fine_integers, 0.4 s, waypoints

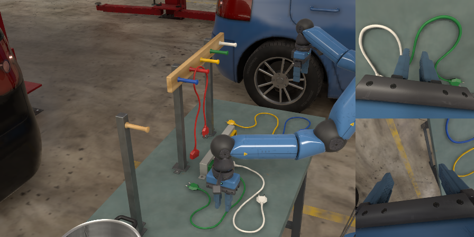R 531 -341 159, 0 0 -100, 0 100 0, 94. L 475 507 54, 0 0 -100, 99 10 0, 24. Base. Camera -31 1432 980, 51 -71 -49, -83 -55 -6
53054,-34061,15866,0,-31410,2,9400,47467,50743,5398,21030,23311,59,2406,0,0,0

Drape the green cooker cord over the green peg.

53053,-34074,15865,0,-31413,0,9400,47491,50727,1121,21029,23306,62,2406,2,-1,-2
